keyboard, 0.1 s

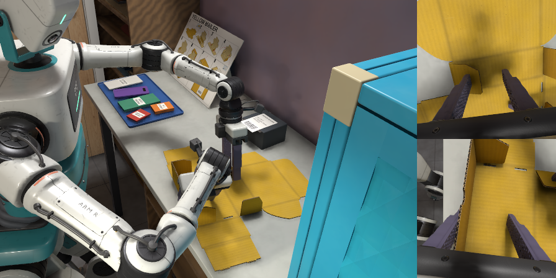R -18 760 812, -16 87 47, 95 1 31, 80. L 89 737 914, 6 98 -17, 33 -19 -92, 60. Base. Camera 780, 1 56 83, 100 -2 0

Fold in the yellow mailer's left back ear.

L> a4 r5 w13 i2 j1 x1
